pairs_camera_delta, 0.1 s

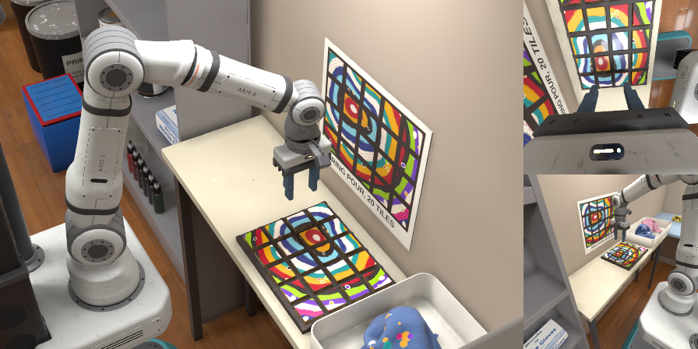R 83 30 1588, 1 74 67, -88 33 -35, 47. Camera 2057, 0 -74 -68

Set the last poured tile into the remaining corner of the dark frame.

position x=-43 y=-23 z=+26 rotation rx=+0.2 ry=-0.2 rz=+0.2
